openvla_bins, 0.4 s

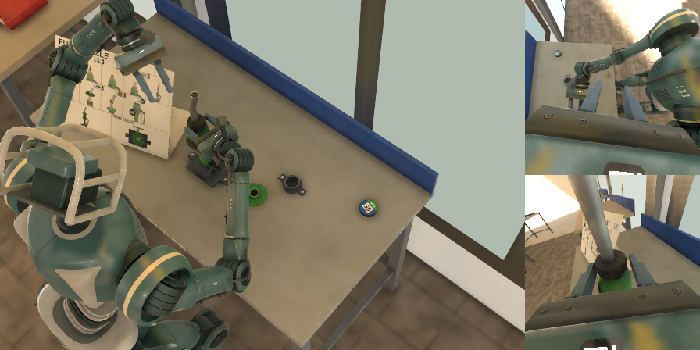R -180 -143 1945, -57 -50 65, 78 -56 26, 58. L -243 -194 1632, 42 85 32, -83 50 -24, 38. Base. Camera 1826, -8 -51 -86

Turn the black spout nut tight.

103 112 140 128 128 128 135 128 128 128 128 128 128 88 128 128 128
